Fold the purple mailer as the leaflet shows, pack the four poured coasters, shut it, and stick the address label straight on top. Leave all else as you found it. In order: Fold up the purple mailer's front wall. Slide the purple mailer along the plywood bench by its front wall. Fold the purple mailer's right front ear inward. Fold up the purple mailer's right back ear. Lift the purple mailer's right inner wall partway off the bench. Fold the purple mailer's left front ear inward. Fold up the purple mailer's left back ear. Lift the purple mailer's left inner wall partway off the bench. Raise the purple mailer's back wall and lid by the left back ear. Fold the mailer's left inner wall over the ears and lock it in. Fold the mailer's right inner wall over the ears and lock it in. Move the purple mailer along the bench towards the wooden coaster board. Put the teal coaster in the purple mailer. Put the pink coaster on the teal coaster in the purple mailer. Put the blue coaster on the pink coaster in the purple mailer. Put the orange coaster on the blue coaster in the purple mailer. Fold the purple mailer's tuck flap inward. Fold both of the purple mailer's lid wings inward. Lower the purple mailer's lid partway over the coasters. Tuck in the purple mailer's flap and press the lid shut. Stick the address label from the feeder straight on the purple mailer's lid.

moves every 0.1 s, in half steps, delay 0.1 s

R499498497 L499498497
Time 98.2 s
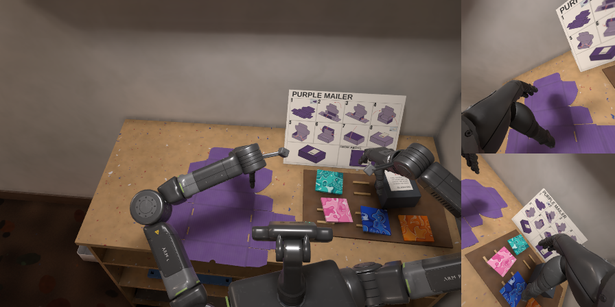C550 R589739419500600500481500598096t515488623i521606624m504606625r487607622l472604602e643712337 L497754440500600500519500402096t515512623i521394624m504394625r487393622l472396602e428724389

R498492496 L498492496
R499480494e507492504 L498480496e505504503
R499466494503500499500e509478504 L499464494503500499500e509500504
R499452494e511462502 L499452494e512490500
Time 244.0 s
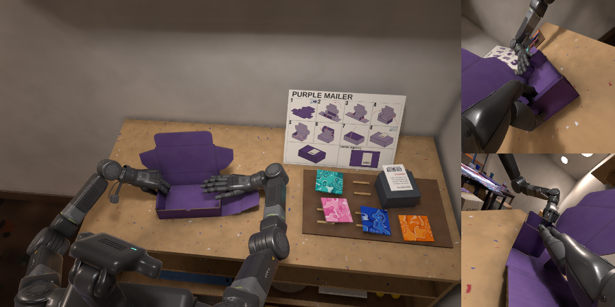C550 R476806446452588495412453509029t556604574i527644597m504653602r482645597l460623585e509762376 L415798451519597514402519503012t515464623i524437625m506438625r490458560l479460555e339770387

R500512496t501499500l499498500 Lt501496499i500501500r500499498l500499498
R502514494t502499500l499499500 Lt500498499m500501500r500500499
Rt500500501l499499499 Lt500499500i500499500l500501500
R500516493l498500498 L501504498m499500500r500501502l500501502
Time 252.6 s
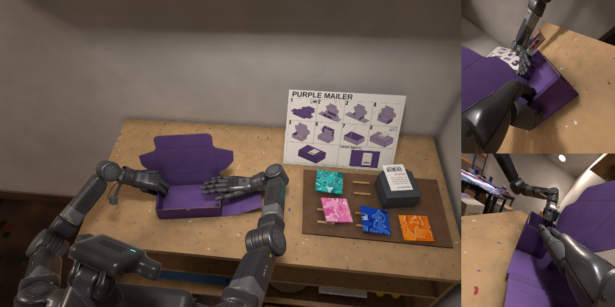C550 R476807444452587489412453512029t555604574i527644597m504653602r482645597l460624583e507760378 L414798451520597516402520503004t515461623i523442624m506442624r490457556l478458551e338771386

Rl499496505 Lt502487495
R501524498 Li499506498
Rt502498502l498495505
Rl498495506
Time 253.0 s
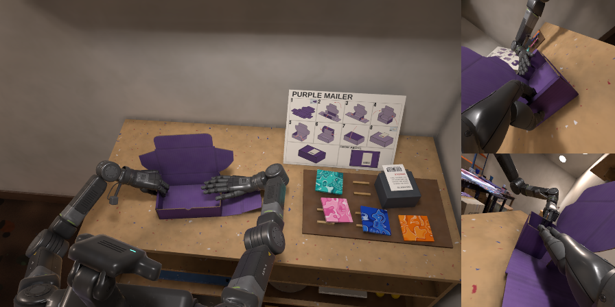C550 R476807444452587490413453511029t555604575i527644597m504653602r482645597l461624583e506759379 L414798451520597516402520503004t515461623i523442624m506442624r490457556l478458551e338771386

Rl497495506
Rl497495506
hold
Rl497494507 L502526501
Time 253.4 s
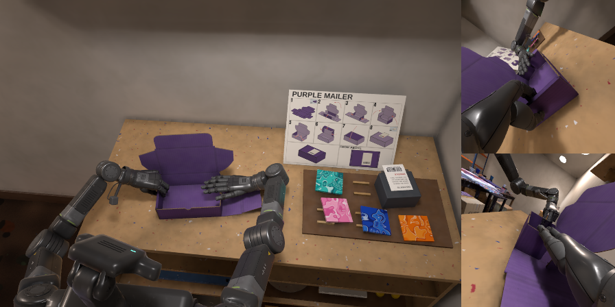C550 R476807445452587491413453511030t556603575i527644597m504653602r482645597l461624584e506758380 L414798451520597516402520503004t515461623i523442624m506442624r490457556l478458551e338771386

R500524493l497493507 L502528501t502488496
Rl496493507 L502532501
L502534501
Rt501499500 L502536501
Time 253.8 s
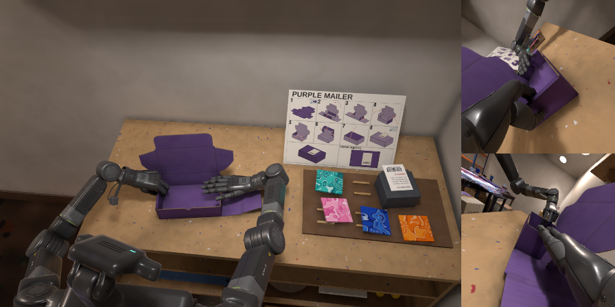C550 R476807445452587491413453511030t556603575i527644597m504653602r482645597l460622586e506759379 L414798451520597516402520503005t515462623i523442624m506442624r490457556l478458551e338771386

Rl497495505 L502538501
Rt502499500 L501540503
Rt504499500 L501544503
hold
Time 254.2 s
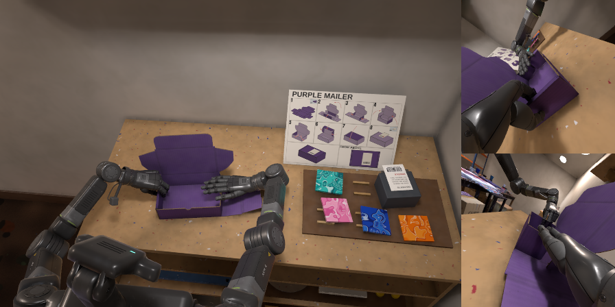C550 R476807444452587491413453511030t555604575i527644597m504653602r482645597l460622585e506759379 L415798451521596517402520504005t515462623i523442624m506442624r490457556l478458550e339771386

Rt501499501l498495505 L499544502
hold
hold
hold
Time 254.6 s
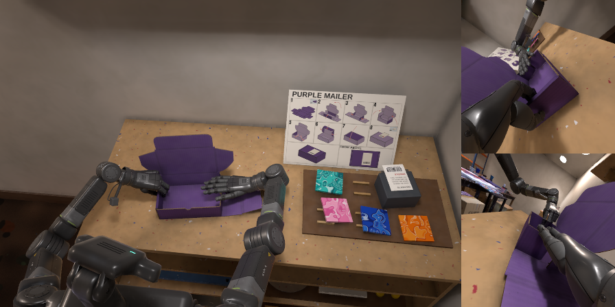C550 R476807444452587491412453511030t556604574i527644597m504653602r482645597l460622586e506759379 L415799451521596517402520504005t515462623i523442624m506442624r490457556l478458550e339771386

Rt500500501
Rl499496504
R499520497
R499514497491500496500l499496505
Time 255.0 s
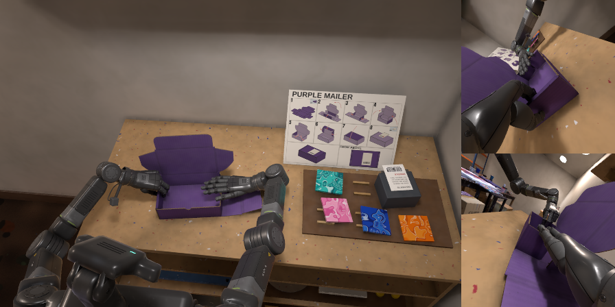C550 R476807444452587491412453511029t556604574i527644597m504653602r482645597l460622586e506758379 L415799451521596517402520504005t515462623i523442624m506442624r490457556l478458550e339771386

R500506496495498497500l498497504
R500498496497498498500t501499500
R498494496498498496500t501500500
R499488497499498497500t500500499l501498502
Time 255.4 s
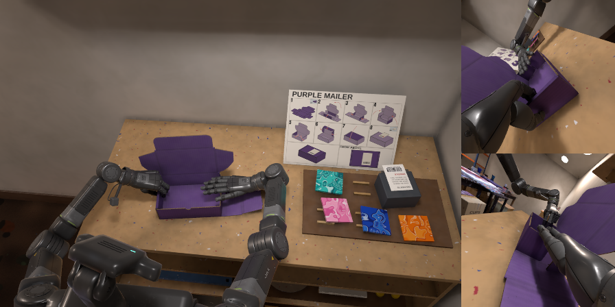C550 R476806444453588492412454510030t556603575i527644597m504653602r482645597l458620588e508762377 L415799451521596517402520504005t515462623i523443624m506443624r489456556l478458550e338771386

R504474498
R516448498500498500500l502502498
R527428499l501504496
R533418497
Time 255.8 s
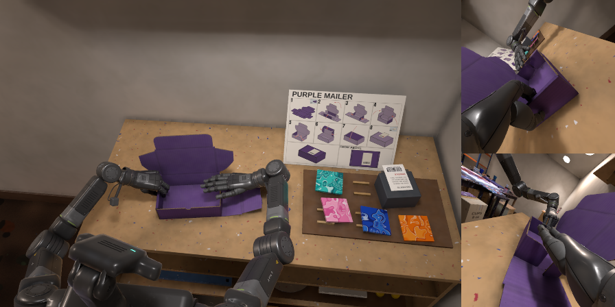C550 R478799442454588492411455508030t556604574i527644597m504653602r482645597l460620588e512764374 L415799451521596517402520504005t515462623i523443624m506443624r489456556l478458550e338771386

R543432499500502496500
R563454505505506482500l500501498
R582474510508510472500l500500499
R586484510511512469500e550470482
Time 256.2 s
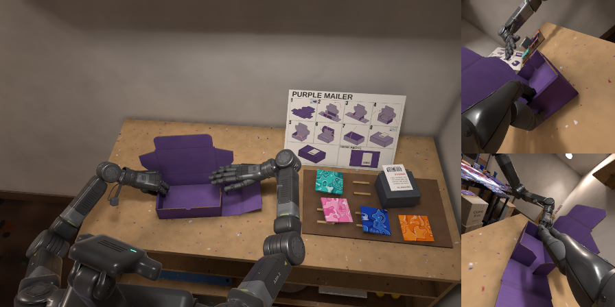C550 R489786442461592495408462509030t556603574i527644597m504653602r482645597l460623585e519760372 L415799451521596517402520504005t515462623i523443624m506443624r489457556l478458550e338771386

R586486510512512467500
R583484511512512467500
R583486511510512466500
R583484511510512466500
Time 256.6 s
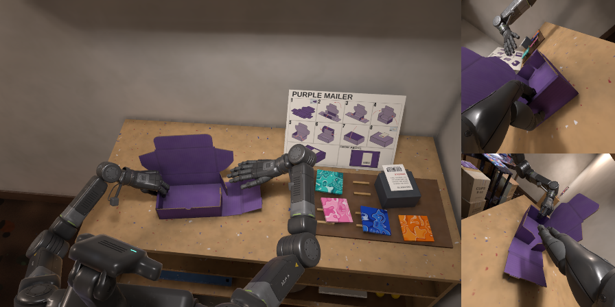C550 R507783443483598505403482515030t556603574i527644597m504653602r482645597l460623585e529754368 L415799451521596517402520504005t515462623i523443624m506443624r489457556l478458550e338771386

R582484510513512465500
R579486511512512467500
R564488508510510473500
R536494507505504484500
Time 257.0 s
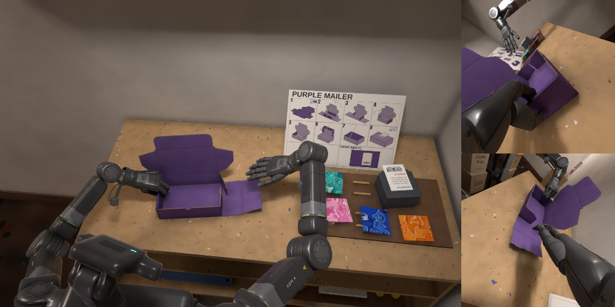C550 R526779445509599514403505524030t556603574i527644597m504653602r482645597l460623585e536749364 L415799451521596517402520504005t515462623i523443624m506443624r489457556l478458550e338771386

hold
hold
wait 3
R497504508
hold
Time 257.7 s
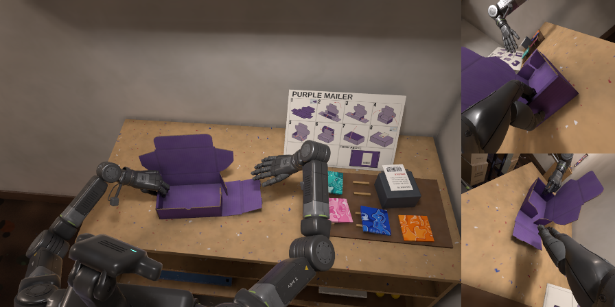C550 R527779445511598515403507524030t556603574i527644597m504653602r482645597l460623585e537749363 L415799451521596517402520504005t515462623i523443624m506443624r489457556l478458550e338771386

hold
hold
Rt501500501i500499501
Rt515487508i499493508m500495504r500495505l500500501
Rt522460525i498481518m501484513r502463522l501488511
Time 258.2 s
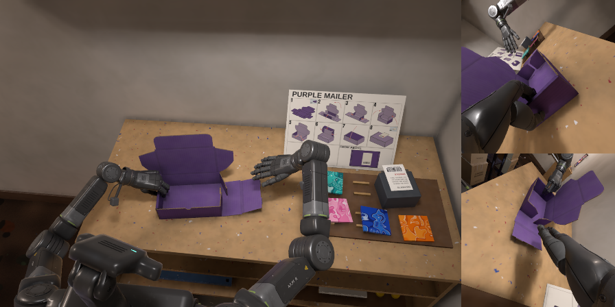C550 R527779445511598515403507524030t557603575i527643598m504653603r482644597l460623585e536749364 L415799451521596517402520504005t515462623i523443624m506443624r489457556l478458550e338771386

Rt507431541i498472522m502469519r505416511l510444518
Rt467414541i498473517m502468514r507407468l517421491
Rt444425525i499483509m501476509r505441448l515437462
Ri499491504m500485504l514476462
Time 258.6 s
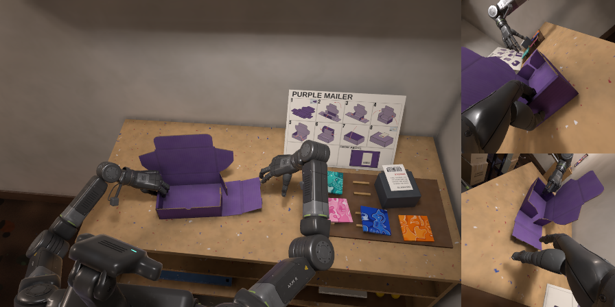C550 R527779445511598515403507524078t555521623i524612622m506618623r489546591l469548591e536749364 L415799451521596517402520504005t515462623i523443624m506443624r489457556l478458550e338771386

Rt475483499m500491502l505497483
Rt490491497r500500496l501500495
R484502511501496503500t494495498l500500497
R444504524505488508500l501500498
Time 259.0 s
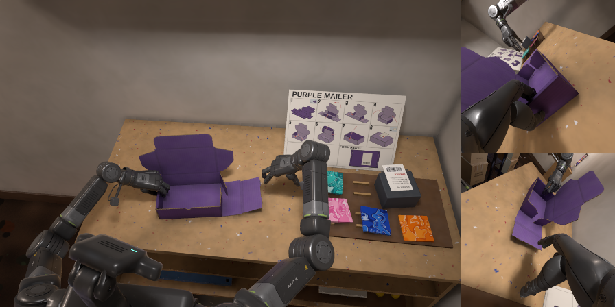C550 R527779445511598515403507524096t518491624i524606624m506607625r490540567l479539562e536749364 L415799451521596517402520504005t515462623i523443624m506443624r489457556l478458550e338771386

R409504534509478513500l500500498
R391504539509474515500t499499500
R401510536509476515500l500500499
R428528527507484512500
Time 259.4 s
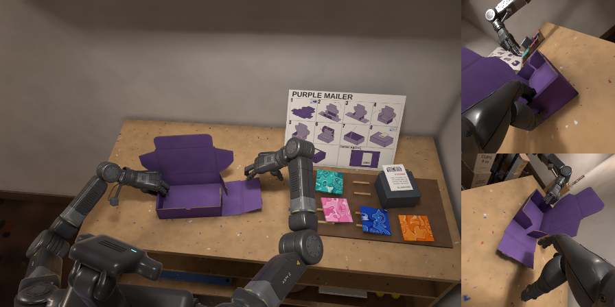C550 R509780451500598522400498510096t515487623i524606624m506607625r490540566l478539560e530751369 L415799451521596517402520504005t515462623i523443624m506443624r489457556l478458550e338771386

R459550516503490507500
R482566510
R487564506e494524494
R475548503e498522492
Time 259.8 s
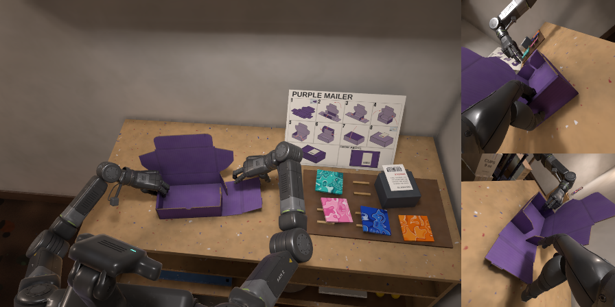C550 R501789454494597524400493503096t515488623i524606624m506607625r490540566l478539560e524755371 L415799451521596517402520504005t515463623i523443624m506443624r489457556l478458550e338771386

R457526503
R443512504
R438506503
R437504502
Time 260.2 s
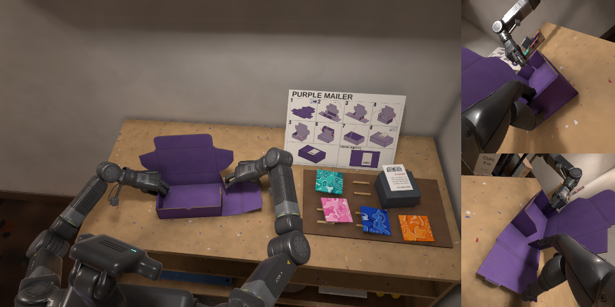C550 R492794454494597524400493503096t515488623i524606624m506607625r490540566l478539560e522759371 L415799451521596517402520504005t515462623i523443624m506443624r489457556l478458550e338771386

R456502502
R493502503t501508503
R533498505t502511504
R555496507t503513505
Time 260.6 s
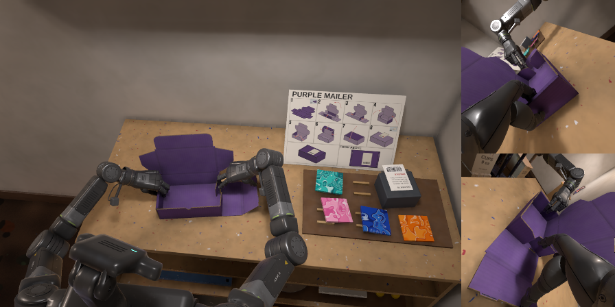C550 R487794454495597524400494503096t514481621i524606624m506606625r490540566l478539560e521760371 L415799451521596517402520504005t515462623i523443624m506443624r489457556l478458550e338771386

R558484506t502510504
R556460505t501504501
R552434505t499498499
R547422504t499496499
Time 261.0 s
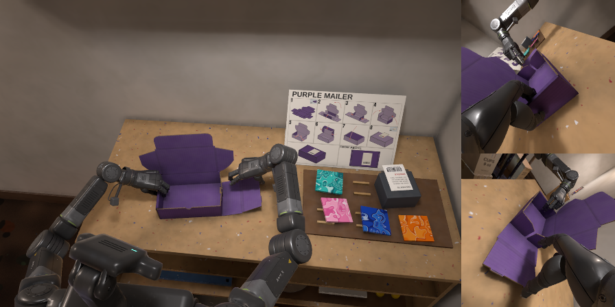C550 R498788454494597524400493503096t516492624i524606624m506606625r490540566l478539560e523756371 L415799451521596517402520504005t515462623i523443624m506443624r489457556l478458550e338771386

R541430503
R522462502
R505490503500500500500
hold
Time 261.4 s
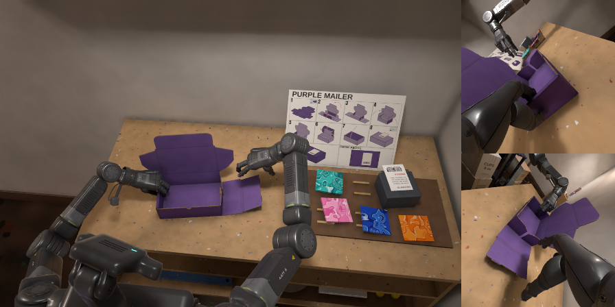C550 R505777454494597524400493503096t515488623i524606624m506606625r490540566l478539560e526749372 L415799451521596517402520504005t515462623i523443624m506443624r490457556l478458550e338771386

R500502504
hold
hold
hold
R501500503
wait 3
R530516493497508498500
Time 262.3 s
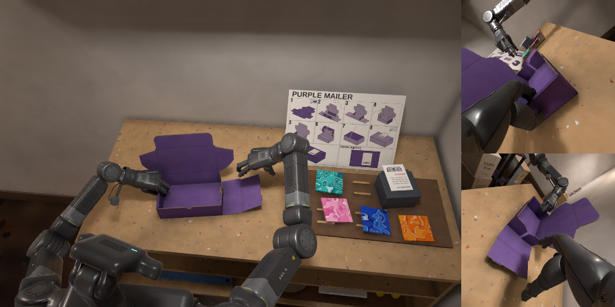C550 R505777454494597524400493503096t515488623i524606624m506606625r490540566l478539560e526749372 L415799451521596517402521504005t515462623i523443624m506443624r490457556l478458550e338771386

R564532486493516496500
R583544482491522492500
R580544483491520492500
R570548483492518495500
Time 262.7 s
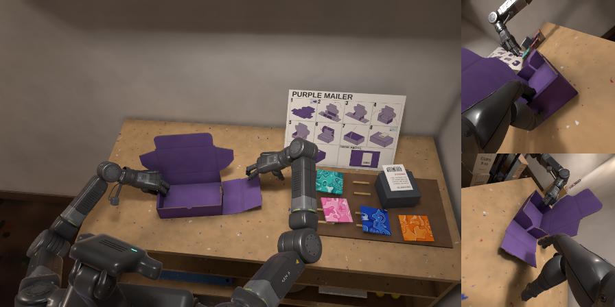C550 R515782451499598521401496512096t515488623i524606624m506606625r490540566l478539560e530751369 L415799451521596517402521504005t515462623i523442624m506443624r490457556l478458550e338771386

R558554488493516496500
R532562495
R512566500
R498564503e495516497
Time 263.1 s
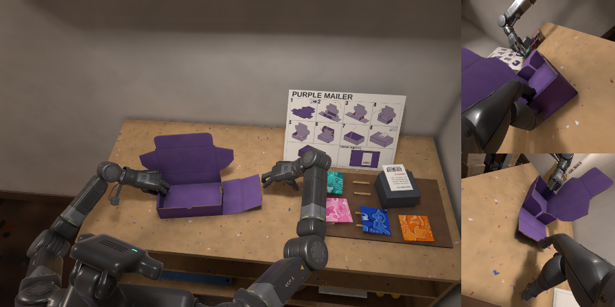C550 R527793448504599517403500523096t515488623i524606624m506606625r490540566l478539560e533753365 L415799451521596517402520504005t515462623i523442624m506443624r490457556l478458550e338771386

R495552504e494512498
R486530503
R476508504
R472478503500498500500
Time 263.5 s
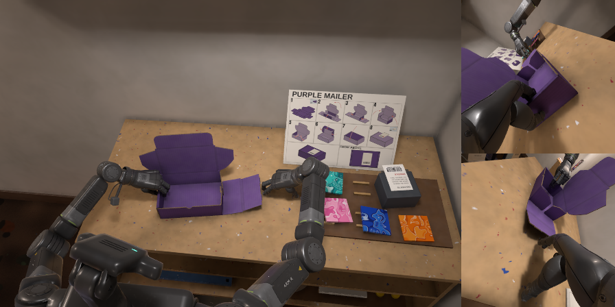C550 R527803448504599517403500523096t515488623i524606624m506606625r490540566l478539560e532756365 L415799451521596517402520504005t515462623i523442624m506443624r490457556l478458550e338771386

R472458503501496503500
R468448505501492503500
R465450506499492502500m501503499
R461454506499492502500
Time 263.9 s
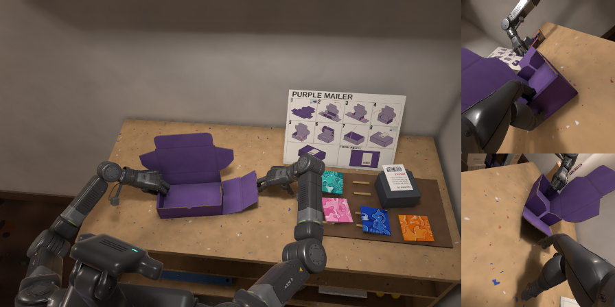C550 R521796448502598518402498520096t515488623i524606624m506605626r490540566l478539560e532756364 L415799451521596517402521504005t515462623i523442624m506443624r490457556l478458550e339771386

R461464506501494503500
R473480504501496503500
R488492504
hold
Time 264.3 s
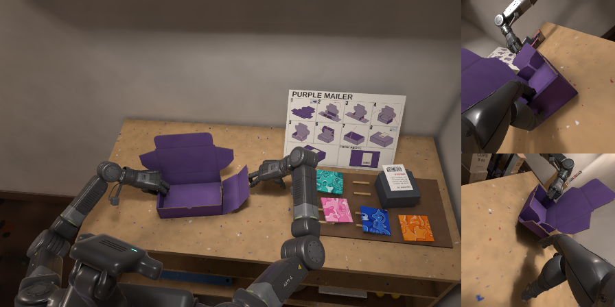C550 R514789449500598518401497516096t515488623i524606624m507607625r490540566l478539560e531755366 L415799451521596517402521504005t515462623i523442624m506443624r490457556l478458550e339771386

hold
hold
R467502503500496507500t500506501i500494501m500494500
R437504505500492514500t500511501i500489501m500488500
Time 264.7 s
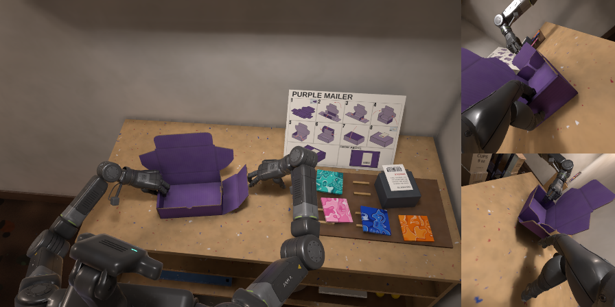C550 R514789449499598518401496516096t515488623i524606624m507607625r490540566l478539560e531754366 L415799451521596517402521504005t515462623i523442624m506443624r490457556l478458550e339771386

R425500506501490520500t500512501i500487501m500487501
R431492508501490520500t500512500i500488500m500488500
R436484506502492518500t500510500i500490500m500489500
R439482506501494520500t500504500i500498500m500498500
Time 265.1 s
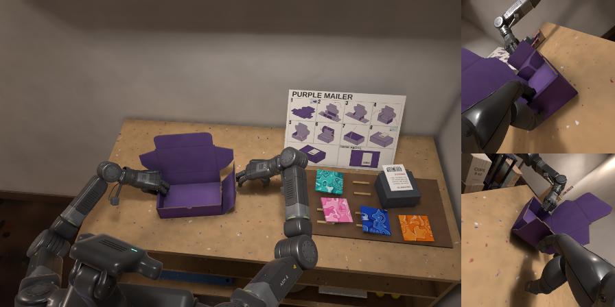C550 R499788450485597519402483509070t515504625i523589626m506590625r490540566l478539560e527758368 L415799451521596517402521504005t515462623i523442624m506443624r490457556l478458550e339771386

R445482505501492520500t500511500i500495500m500495500r500500497l501501498
R445484505501492520500t501517499i500491500m500492499
R446490506500492519500t501517498i500490499m500492498r500500497l501501497
R446498506499494521500t500494500i500502500m500503500r500500502l500500501e480508509
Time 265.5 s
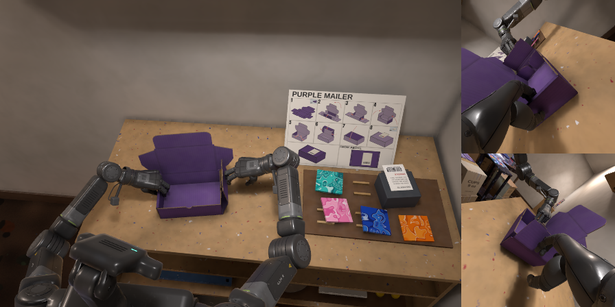C550 R488784450471594519405469504046t516519624i523580626m506579625r490540564l479540558e523760369 L415799452521596517402521504005t515462623i523442624m506443624r490457555l478458550e338771386

R451508506499492521500m500508501r500500502
R452516505500492519500m500509501
R453522506501492517500m500502501r500500501
R453526506499494516500i501506500m500499500
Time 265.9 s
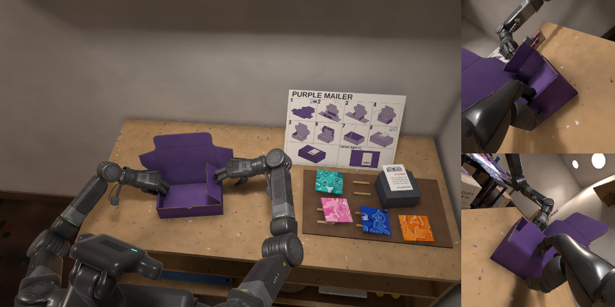C550 R478785451457589517410457499057t515510624i523578625m506586625r490540565l478540559e518762372 L415799452521596517402521504005t515462623i523442624m506443624r490457556l478458550e339771386

R455530504500494512500i501509500
R460530503498496506500i501508500
R476522504
hold
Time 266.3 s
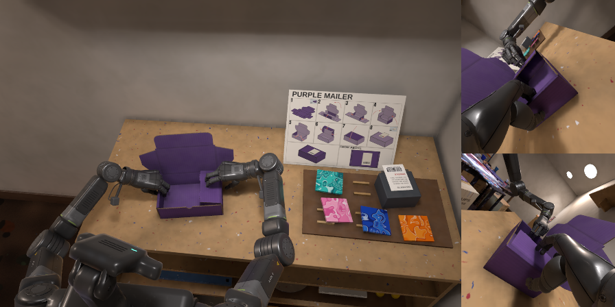C550 R469790451450585515414450496061t515510624i524588625m506584625r490540566l478540559e512765373 L415799452521596517402521504005t515462623i523442624m506443624r490457556l478458550e339771386

Ri500498500
R499504502i500497500
Ri500497500
Ri500497500
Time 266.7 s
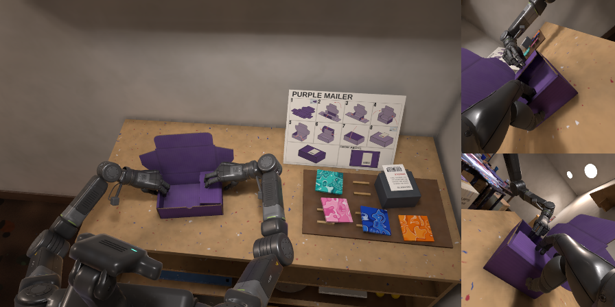C550 R469790451450585515413450496061t515509624i524587625m506585625r490540566l478540559e512765373 L415799452521596517402521504005t515462623i523442624m506443624r490457556l478458550e339771386

Ri500498500
R495506504498498496500t500505500i500494500m500495500
R488512504495496490500
R485514505496496483500i500494500
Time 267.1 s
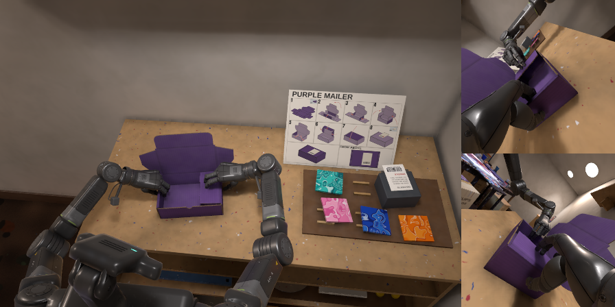C550 R468791451451586514413451496056t515512624i524584625m506583625r490540566l478540559e512765373 L415799451521596517402521504005t515462623i523442624m506443624r490457556l478458550e339771386

R488512504498498482500t500504500i500501500m500502500
R493512503500500481500t500507499i499497500m500498500
R495514504500500481500m500497500r500500499l501500499
R497514505501500484500m500495500r500500498
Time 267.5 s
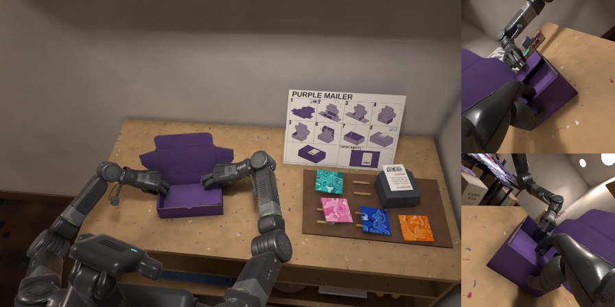C550 R467793451462592512407463495051t515515624i524581625m506581625r490540566l478540559e511763375 L415799452521596517402521504005t515462623i523442624m506443624r490457556l478458550e339771386

R497512505501500484500i500497500
R500512504501500484500l500500499
R500512504501500484500t501506500i500496500m500496500r500500499
R500512504501500484500i500496500
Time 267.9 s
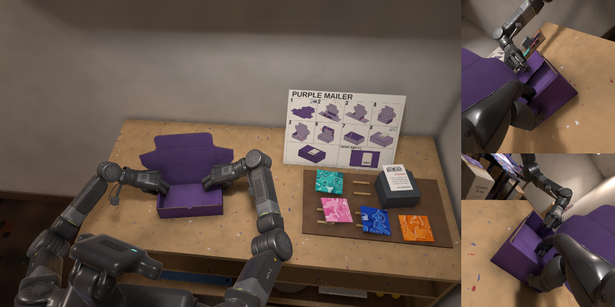C550 R468795451473596513404474495045t515517624i524579625m506577625r490540564l479540558e511763375 L415799451521596517402521504005t515462623i523442624m506443624r490457556l478458550e339771386

R498510506502500482500t500505500i500496500m500497500
R501508506500500481500t500506500i500496500m500496500
R501508506500500481500
R501506506501500484500t500505499i500496499m500496499
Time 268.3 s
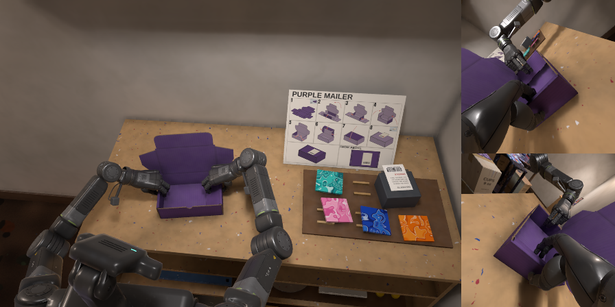C550 R468797451485598513401486495038t515521624i524576625m506574625r490540563l479540557e511761376 L415799452521596517402521504005t515462623i523442624m506443624r490457556l478458550e339771386

R502506504500500488500t500505500i500495500m500496499
R502506504500500488500
R502506504500500488500m500496499
R502506504500500488500t500505499i499495499m500495499
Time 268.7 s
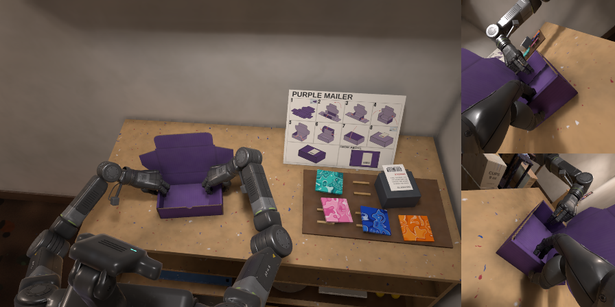C550 R469798452494599514400495495033t516524624i524573626m507571625r490540563l479540557e511760376 L415799452521596517402521504005t515462623i523442624m506443624r490456556l478458550e339771386

R505504503500500488500t500507499i499494499m499495499r500501499l500500499
R505504503499500490500i499494499m499495499
R505504503500502493500t500507499i500494499m500495499
R503502502500502496500t500507498i500493499m500495499r500500499
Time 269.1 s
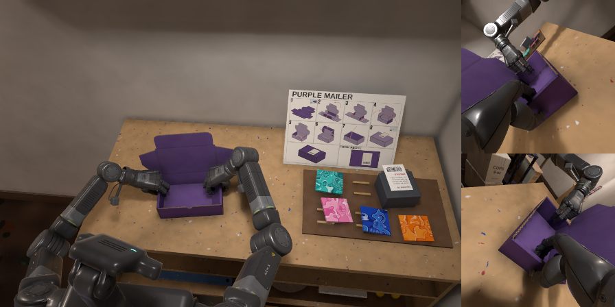C550 R470798452501599514400502495025t515528624i524570625m506568624r490541563l478540557e510759377 L415799452521596517402521504005t515462623i523442624m506443624r490456556l478458550e339771386

R506502502500500496500t500508498i499493499m500494499
R506502502t500509498i499493499m500494499l501500499
R505502503t501509498i499493498m500494498r500500499
R508502503t501510498i499491498m500492498
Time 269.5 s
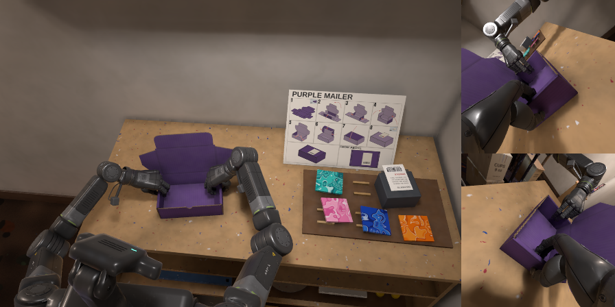C550 R470798452504599514400504495019t515532623i524567625m506566624r490541562l479540556e511759377 L415799452521596517402521504005t515462623i523442624m506443624r490456556l478458550e339771386

R508502503499500497500t501511497i499490497m500491497
Rt501512496m499491497
R506502502t501512496i499489497m499490496r500501499l500501499
Rt501513496m499489496
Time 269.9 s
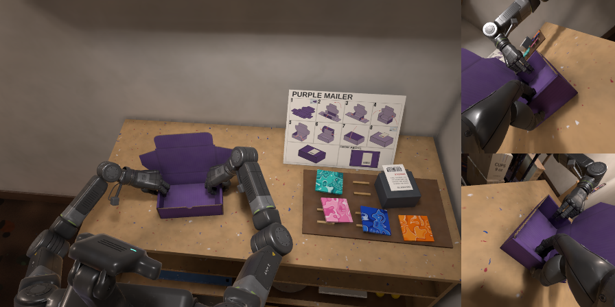C550 R471798452504599514400505495017t515533623i524566625m506565625r490541561l479540555e511759377 L415799452521596517402521504005t515462623i523442624m506442624r490456556l478458550e339771386

Rt501514495i498488497
Rt502515495m500488496r500500499
Rt502516494i498487496m500488495
R508500503498500506500t502517494m500487495l500500499
R511498502498500518500t502518494i499486496
R512498503499500528500t502519493r500500499
R512498503498500532500t502520492i498485495m499486494
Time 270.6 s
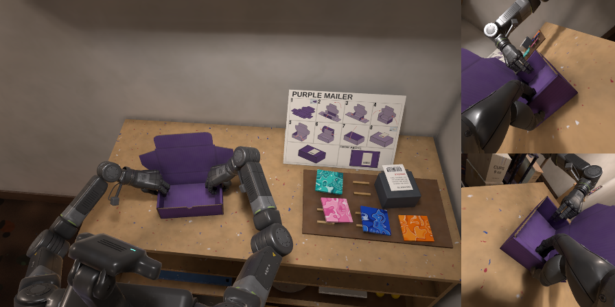C550 R471798452499599514400500495016t515534623i523566625m506565625r490541560l478541554e511760377 L415799452521596517402521504005t515462623i523442624m506442624r490456556l478458550e339771386

R511496502498500529500
R508496503498500525500t503519492i498483494m499484492
R508496503499500521500
R505496503498500518500t503521492i498482494m500482492r500501499l500500499
